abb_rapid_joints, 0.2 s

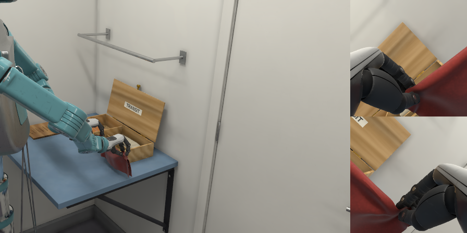R joints 56 7 -115 65 -35 -46 125, 518 46 936, 50 24 -83, 75 37 56, 0, tips 12 40 123, 24 49 125, 4 52 126. L joints 35 35 -92 95 -35 -85 116, 446 218 937, 52 19 -83, -78 -29 -56, 0, tips 15 -40 123, 20 -53 125, 4 -51 124. Torso joints 503. Base. Camera 191 -1362 1675, 34 87 -36, 94 -33 9
T_ROB_R: MoveAbsJ [56.4,7.0,-115.3,65.0,-35.3,-46.3,124.5], vmax, fine, tool0;
T_ROB_R: g_MoveTo 0.0;
T_ROB_R: Set_thumb [12.1,40.3,123.3];
T_ROB_R: Set_index [23.5,49.1,125.3];
T_ROB_R: Set_middle [3.5,51.8,126.0];
T_ROB_L: MoveAbsJ [34.7,35.0,-91.6,94.6,-34.6,-84.8,115.9], vmax, fine, tool0;
T_ROB_L: g_MoveTo 0.0;
T_ROB_L: Set_thumb [14.5,-40.4,123.4];
T_ROB_L: Set_index [20.0,-52.6,125.0];
T_ROB_L: Set_middle [4.2,-50.6,124.2];
Set_torso [503.2];
Set_base [0.0,0.0,0.0];

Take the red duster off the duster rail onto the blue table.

T_ROB_R: MoveAbsJ [55.5,6.9,-115.4,64.4,-36.4,-46.5,125.2], vmax, fine, tool0;
T_ROB_R: g_MoveTo 0.2;
T_ROB_R: Set_thumb [17.2,61.7,114.3];
T_ROB_R: Set_index [18.5,32.4,117.4];
T_ROB_R: Set_middle [4.4,43.2,121.7];
T_ROB_L: MoveAbsJ [34.0,34.5,-91.8,93.5,-35.2,-84.7,116.6], vmax, fine, tool0;
T_ROB_L: Set_thumb [17.6,-61.4,114.3];
T_ROB_L: Set_index [19.6,-37.9,118.2];
T_ROB_L: Set_middle [4.6,-45.0,121.7];
